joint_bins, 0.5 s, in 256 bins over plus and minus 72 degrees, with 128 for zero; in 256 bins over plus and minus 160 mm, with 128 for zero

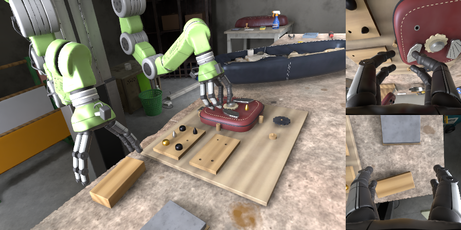R joints 17 -29 75 79 130 134 -152, 481 -322 136, 31 -10 -94, -10 -99 7, 126, tips 18 -74 147, 18 74 147, -18 74 147, -18 -74 147. L joints -11 -6 49 83 129 135 42, 550 110 113, 34 -4 -94, 14 99 1, 34, tips 18 25 147, 18 -25 146, -18 -25 146, -18 25 146. Torso joints 750. Base. Camera 899 -543 472, -59 66 -47, 78 61 -12

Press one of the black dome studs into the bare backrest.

128 128 128 128 128 128 128 255 128 128 128 128 128 128 128 128 128 128 128 128 103 113 130 142 122 132 134 69 128 128 128 128 128 128 128 128 128 128 128 128 128 128 128 128
